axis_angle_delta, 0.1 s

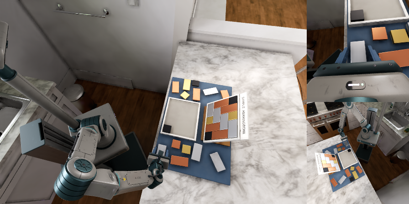R 338 -246 34, 47 54 -69, 75 -66 0, 60. Base. Camera 242 -425 988, 19 45 -87, 89 -46 -4

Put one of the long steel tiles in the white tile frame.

position: 0.0 0.0 0.1; gripper: 3.7
base: 0.0 0.0 0.0
